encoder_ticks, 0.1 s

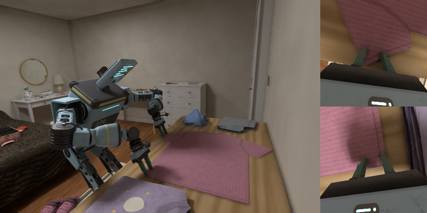R joints 120 46 -101 107 -119 67 -113, 585 -220 797, 43 1 -90, 3 -100 1, 42. L joints 118 61 -103 134 51 -75 82, 460 249 797, 43 2 -90, 3 -100 0, 42. Torso joints 333. Base. Camera 1027 -914 1333, -44 87 -24, 89 45 -4
3414,2575,896,3268,692,2811,762,42,3393,2742,880,3576,2634,1193,2982,42,333,0,0,2048

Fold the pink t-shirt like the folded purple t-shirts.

3411,2569,898,3260,700,2807,759,37,3391,2744,879,3571,2638,1198,2976,37,332,0,0,2048
